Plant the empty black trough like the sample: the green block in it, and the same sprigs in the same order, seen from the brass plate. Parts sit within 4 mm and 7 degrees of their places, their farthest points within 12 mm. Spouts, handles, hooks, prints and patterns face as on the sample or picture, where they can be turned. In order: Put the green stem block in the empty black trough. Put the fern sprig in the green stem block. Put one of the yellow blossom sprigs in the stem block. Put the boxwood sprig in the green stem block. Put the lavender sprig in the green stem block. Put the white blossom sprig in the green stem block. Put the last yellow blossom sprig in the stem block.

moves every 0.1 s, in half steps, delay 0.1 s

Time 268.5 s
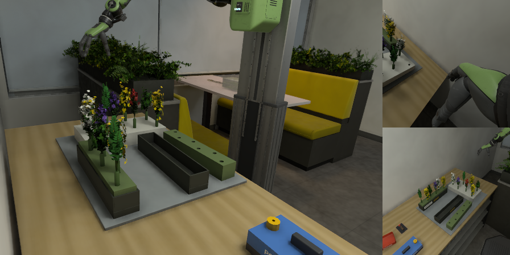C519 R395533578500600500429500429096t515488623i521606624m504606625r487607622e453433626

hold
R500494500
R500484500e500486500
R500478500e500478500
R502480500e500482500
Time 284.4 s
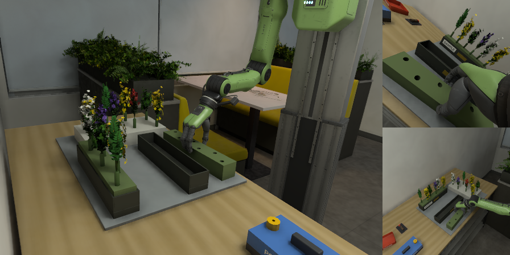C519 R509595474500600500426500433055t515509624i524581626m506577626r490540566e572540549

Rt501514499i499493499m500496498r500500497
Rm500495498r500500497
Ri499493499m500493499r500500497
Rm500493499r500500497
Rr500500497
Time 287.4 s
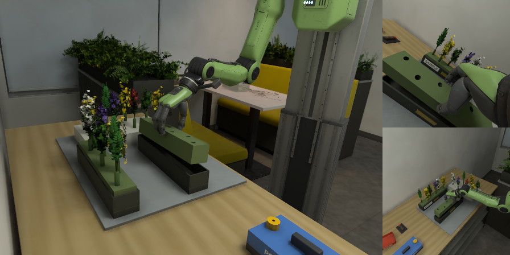C519 R488575458492599490422487438052t515511625i523578625m506577625r490542556e556537536

R500500502
R500506500
R500508500500500500500
R502508500
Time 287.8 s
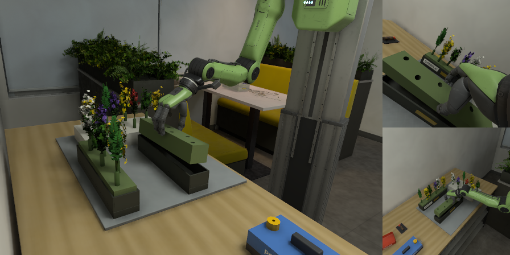C519 R488576458491599489422486439052t515511625i523578625m506577625r490542556e557537536

R504506503
R507504505
R506504503
R504504501
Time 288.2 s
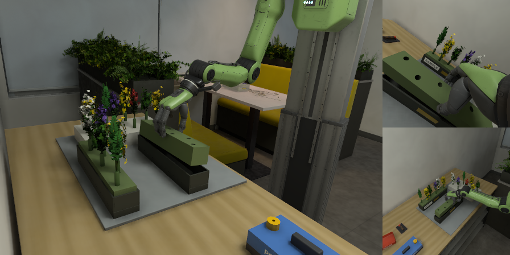C519 R488577459491599489422486439052t515511625i523578625m506577625r490542556e557537537

R500506500502500498500
R498508498505500497500
R495508493507500495500
R493510493509500494500
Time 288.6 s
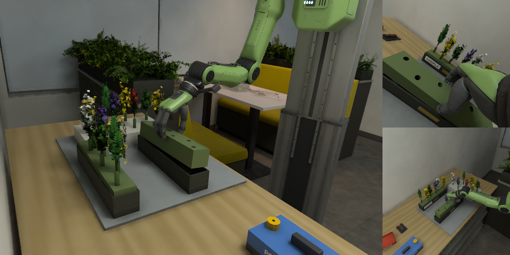C519 R488579459493599490422488439051t515511625i523578625m506577625r490542556e557537536

R494514491512500492500
R496518491512500490500
R497520495509498494500
R500520498i500494500r500501500
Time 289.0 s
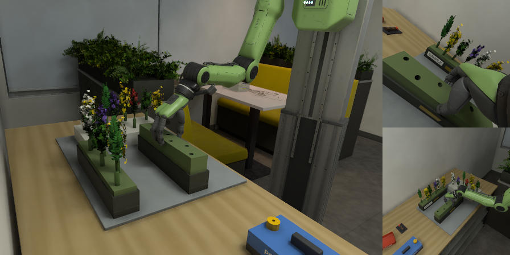C519 R487583457499600499422499438051t515511625i523578625m506577625r490542556e554535531

R502518500
R500516500
R500510500
hold
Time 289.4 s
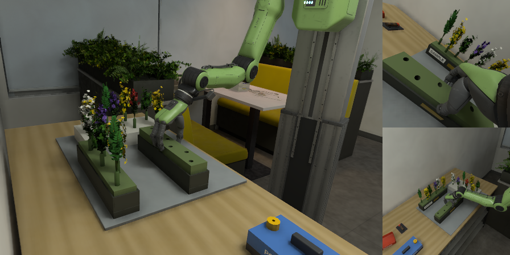C519 R487587457500600500422500437052t515511625i524578626m506577626r490543556e553535529

hold
hold
R500500500t500506499i500497499m500497499
Rt500499500i500499500m500499500
Rt500499500i500502500m500502500
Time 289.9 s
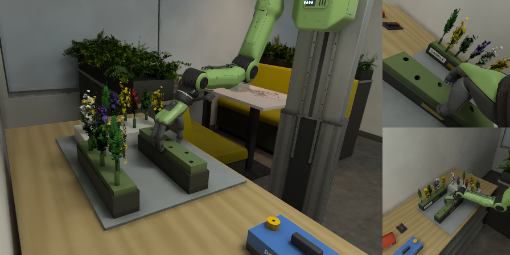C519 R487587457500600499422500437052t515510624i524578626m506577626r490543556e553535529

Rt500498500i500503500m500503500
Rt500497500i500504500m500504500
Rt500498500i500505500m500506500r500499502
R502500500t500501500r500499505
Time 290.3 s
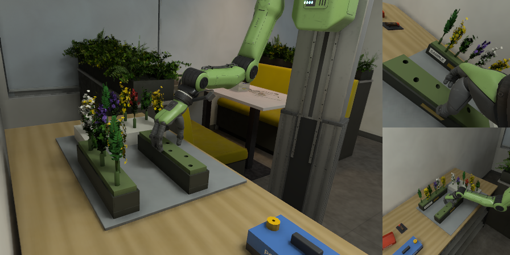C519 R487587457500600499422499437059t515507624i524582626m506581626r490543556e553535529

Rr500499505
R500490500m500499500r500498508
R500474500500502500500t500506500i500497500m500496499r500499505
R497450504500504500500t500504500i500498500m500497500r500499504
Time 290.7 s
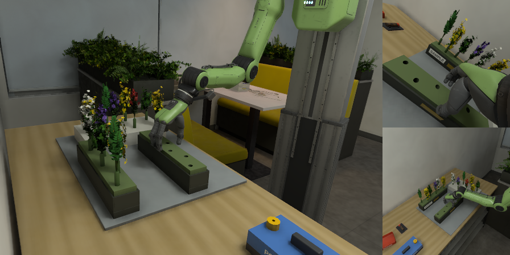C519 R487586457500600499422499437060t515509624i524585626m506583626r490540564e553535530

R493424507500506500500t500504500r500500501
R485408514500510500500t500507500i499497500m500496500r500500499
R474404522500516500500t500499500i500499500m500501500r500500501
R462408532500522500500t500498500m500501500r500500501
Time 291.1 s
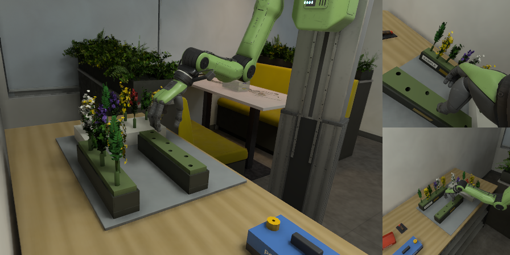C519 R485569460499600499418499442050t515516624i523581626m506579625r490540565e551534531

R450418542500528498500r500500501
R442428550500534498500
R437442555500536500500
R435456557502536500500
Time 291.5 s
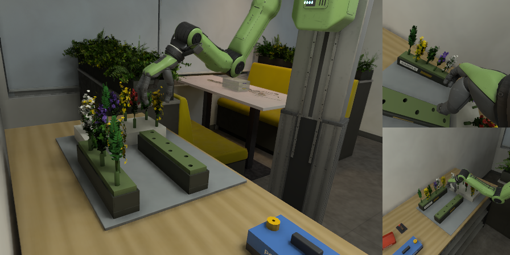C519 R474552469500600499408499462054t515512624i524582626m506581625r490540566e541530533

R432466559502536500500
R430474558502538500500
R430480560500538500500
R429482562500538500500
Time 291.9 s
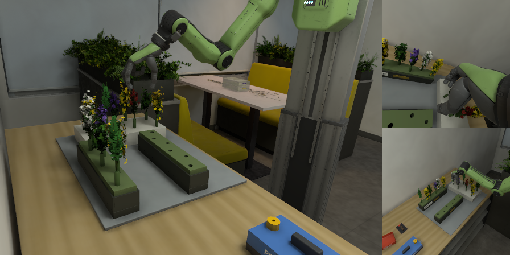C519 R460545481500600499401500488054t515512624i524582626m506581625r490540566e530524538

R427486564502536500500
R422490567502536500500
R420494571500536500500
R419498573500534502500
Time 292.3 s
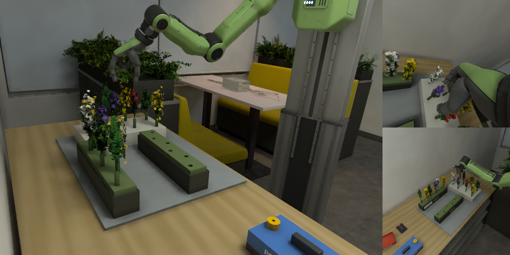C519 R446543493500600500401500512054t515512624i524582626m506581625r490540566e520517541

R419502573500530502500
R424504569500524500500
R434506561500518500500
R451510546500510500500
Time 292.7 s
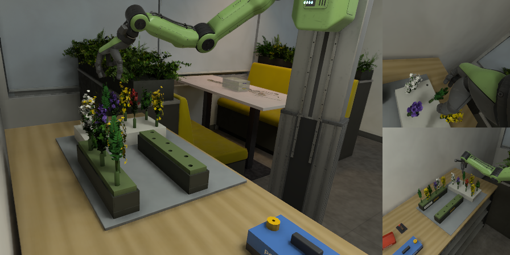C519 R427544510500600500407500536054t515512624i524582626m506581625r490540566e512509542

R473510527
R489506514500502502500
R499504506
hold
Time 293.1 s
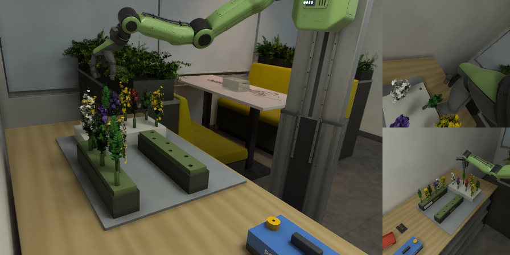C519 R422546515500600500408500540054t515512624i524582626m506581625r490540566e509505542

hold
hold
hold
R502516500500498500500
R504536503500496498500
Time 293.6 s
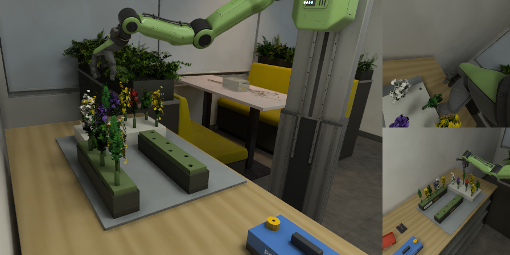C519 R422546515500600500408500540054t515512624i524582626m506581625r490540566e510505542

R504560503500492498500
R500568500500490500500t500504500i500496500m500496500
R500562500500490500500t500502500i500499500m500499500r500500499
R500544500500492500500t500503500i500497500m500497500r500500499
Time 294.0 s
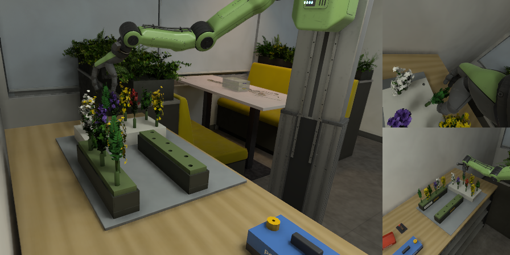C519 R422559515501600500406501534051t515514624i524580626m506579625r490540566e511507542

R502522500m500499500
R502506500r500500499
Rt500502500i500498500m500499500r500500501
Rt500504500i500495500m500496500r500500501
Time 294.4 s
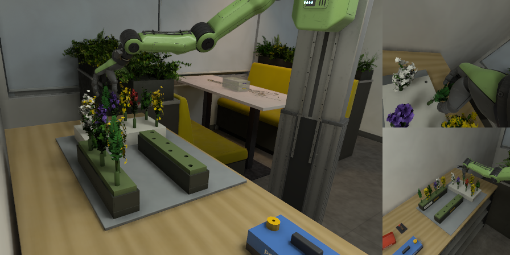C519 R422563515501600500405501532047t515516624i524578626m506578625r490540565e512508541

Rt500505500i500494500m500495500
Rt500504500i500494500m500495500
Rt500499500i500498500m500495500
Rm500498500
Rt500503499i500497499m500500499r500500499
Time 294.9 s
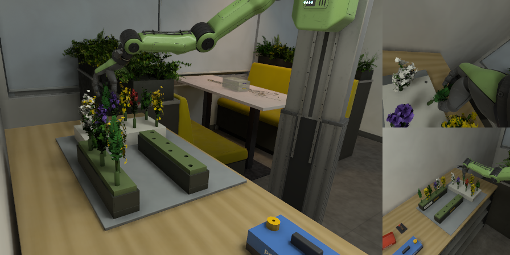C519 R422563515501600500405500532040t515517625i524573626m506572626r490540566e512508541

hold
Rr500500498
Rt500503500m500499500
Ri499498500
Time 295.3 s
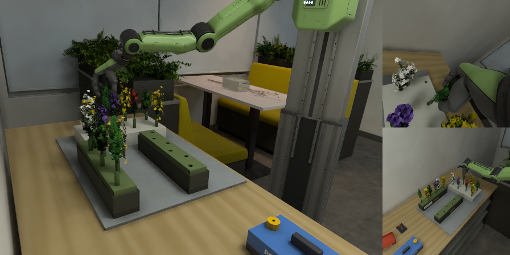C519 R422563516501600500405500532039t515518624i524572625m506573625r490540565e512508541

hold
R500496500
R500482500500502500500
R500466500500506500500
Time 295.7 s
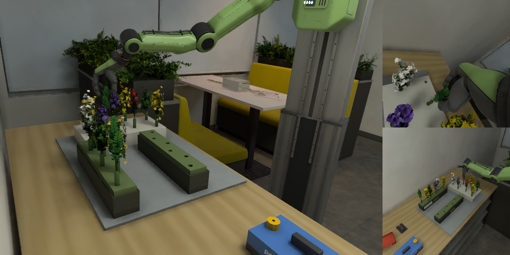C519 R422562516501600500405500532038t515519624i524572626m506572625r490540564e512508541

R500448498500508500500
R500434498500510500500
R507422497500512500500
R515414497500512500500
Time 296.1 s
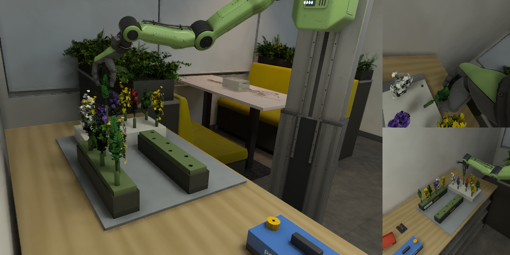C519 R422551515500600500408500538038t515519624i524572626m506572625r490540564e511506542

R533412488500510500500
R553418477500506500500
R570436464500498500500
R580456452500490498500
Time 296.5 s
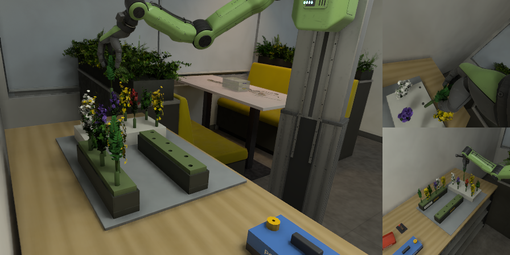C519 R430533512499600500410499544038t515519624i524572626m506572625r490540564e510505544

R582476440500478498500
R579488433500468498500
R572496432500464498500
R565500433500464498500
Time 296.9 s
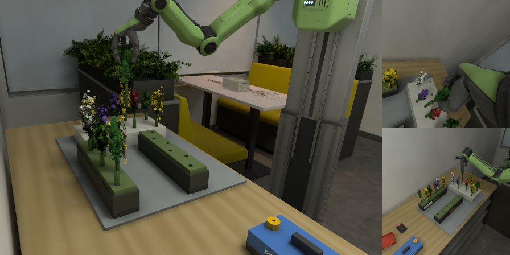C519 R447527499500600500404500527038t515519624i524572626m506572625r490540564e515511543

R559502434500462498500
R555502433500462498500
R553502433498464500500
R553502435498464500500
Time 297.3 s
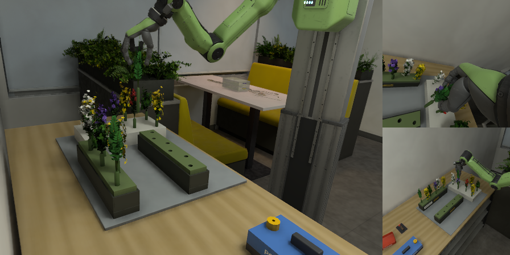C519 R459528486500600501400500500038t515519624i524571626m506572625r490540564e521517537

R553502435500464500500
R553500435500462500500
R553500433500462500500
R554500431500464500500
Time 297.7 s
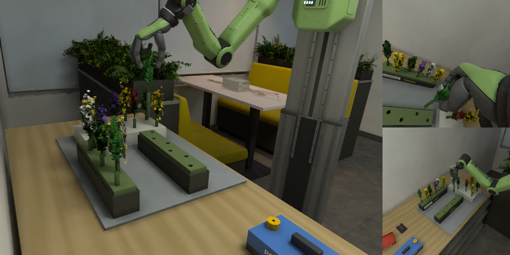C519 R470528472500600501404500472038t515519624i524571626m506572625r490540564e527521530

R554500431498464498500
R554500431500464500500
R556502429500464500500
R556502429500464500500
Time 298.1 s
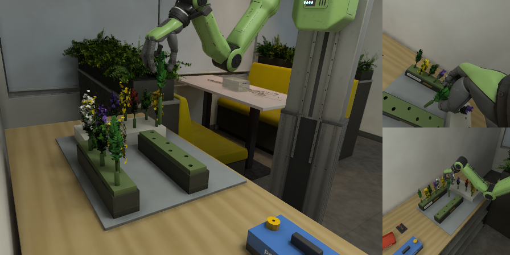C519 R481528457500600501415500448037t515519624i524571626m506572625r490540564e535524519

R558502427500464500500
R559504425500464500500
R561508426500464500500
R561512426498464500500
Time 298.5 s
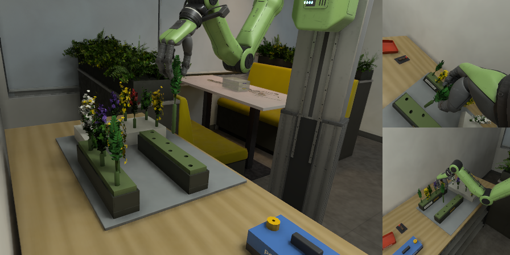C519 R493529442500600501432501426037t515519624i524571626m506572625r490540564e543524508

R557520433498470500500
R547524446500476500500
R528524469500484500500
R513520486
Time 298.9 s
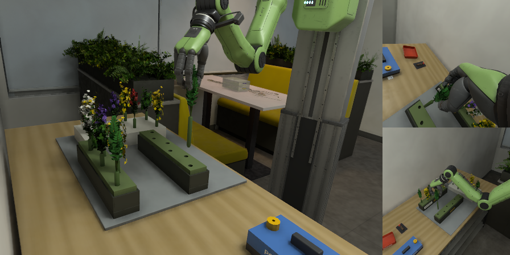C519 R503533429500600501449501414037t515519624i524571626m506572625r490540564e551523499

hold
R502504500
hold
hold
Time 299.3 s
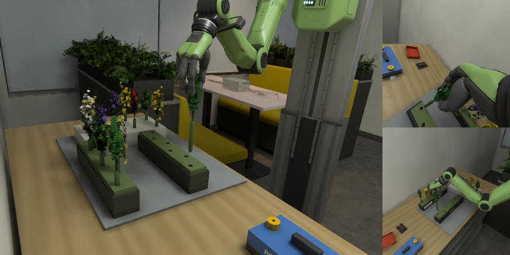C519 R504535428500600500450500413037t515519624i524571626m506572625r490540564e553523499

hold
hold
R500510500
R502524498502500498500
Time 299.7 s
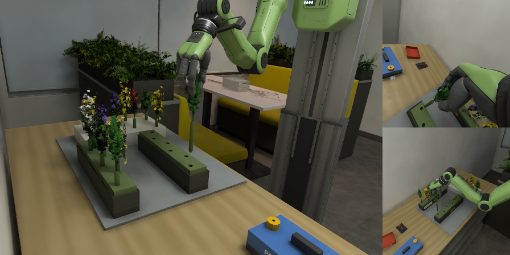C519 R504535428500600500450500413037t515519624i524571626m506572625r490540564e553523499

R502536498
R500540498
R498534500500502500500
R498524500
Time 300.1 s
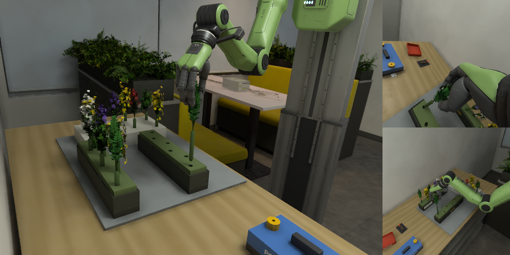C519 R504543428501600501450502413037t515519624i524571626m506572625r490540564e555525501

R500518500
R502514500
R502508500
R500502500
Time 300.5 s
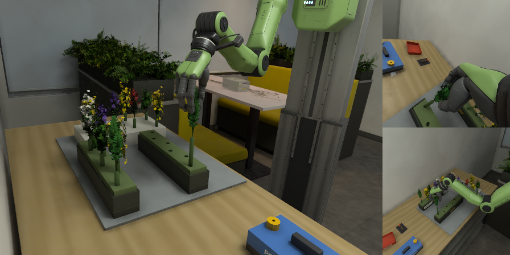C519 R504547428501600501450502414037t515519624i524571626m506572625r490540564e555526502

hold
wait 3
R500506500t500504500i500497500m500499500
R500514500t500510498i500494499m500496499r500500499
R500528500t501517497i499491498m500493498r500500497
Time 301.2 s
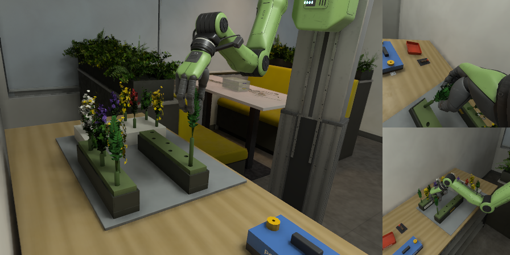C519 R504547428501600501450501414036t515520624i524571626m506571625r490540564e556526502

R500542500t502520495i499490497m500491497
R500552502500502500500r500500497
R500556502t502519496i499489498m500491498r500500497
R502548500
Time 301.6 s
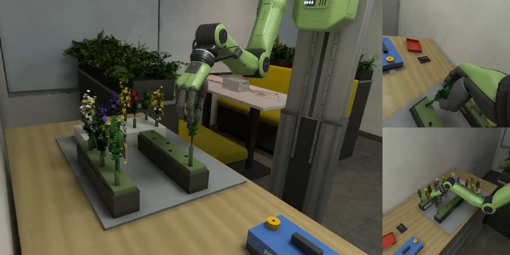C519 R504555428501600501449501414030t514524624i524569625m506569624r490540560e557527504

R502536500r500501497
R502522500
hold
Rt503516496r500501499
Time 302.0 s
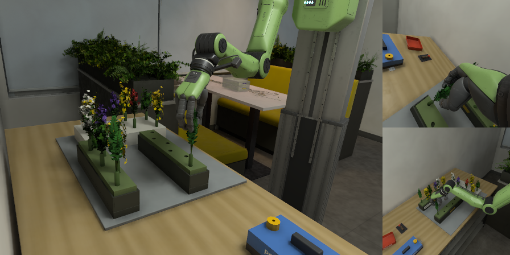C519 R504559428500600500449500414027t514525624i524567625m507567624r490541557e558528505

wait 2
R500516502
R502518502502502498500r500501499
R502520502
hold
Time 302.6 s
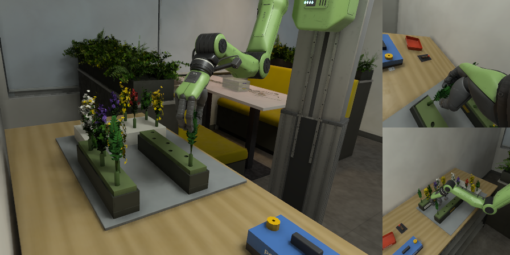C519 R504560428500600500448500414026t514526624i524567625m507567624r490542556e557528505

R502518500502500498500
hold
Rt503512497i499493498m499495498
R502510502t501504499i500498499m500498499
R502502502t500499500i500501500m500501500
R500500500t500498500i500502500m500502500
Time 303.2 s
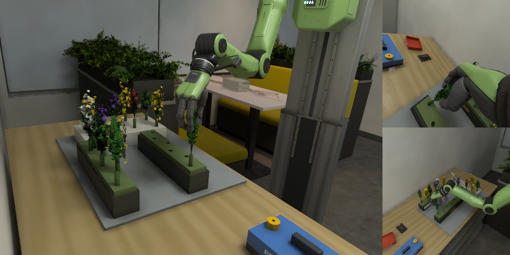C519 R504559428501600500448501414028t514525624i524568625m507567624r490543555e557528505

R500498500t500498500i500503500m500503500
R502484500t500497500i500504500m500504500
R502466500500498500500t501493501i500508501m500508501r500498504
R500438498t501493501r500499505
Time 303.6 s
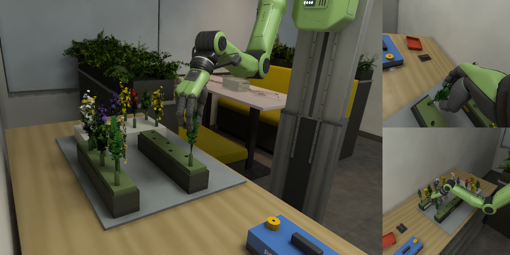C519 R504557428501600501448502414036t514521624i524572625m507572624r490543556e557528505

R497420504t501496500i500504500r500500506
R486426532500510500500t500495500i500505499m500505500r500499506
R476450565500520500500
R468474586500528500500i500503500r500499503
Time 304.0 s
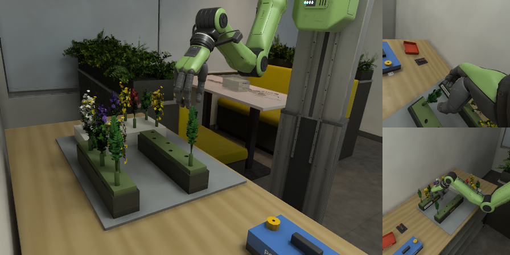C519 R502543432501600501445501417051t515514624i524579625m507579625r490541563e555526503

R464490597500534500500r500499502
R462498597500536502500
R462500595499536504500
R463500591499536504500
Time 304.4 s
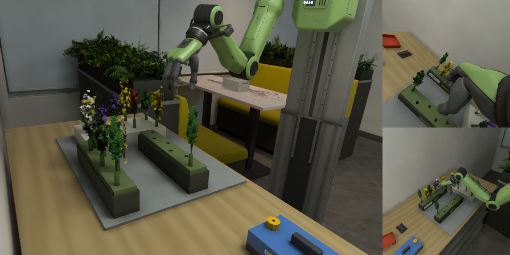C519 R495540452500600499426500432054t515512624i524581625m507581625r490540566e550531517

R465502591499536504500
R465502589499536504500
R465504589499536504500
R468504586499536504500
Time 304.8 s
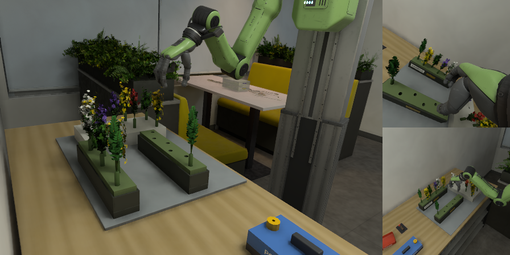C519 R488541471497600498411497454054t515512624i524581625m507581625r490540566e545533534

R468504584499536504500
R469504582502536502500
R469504580502536502500
R470504574502536502500
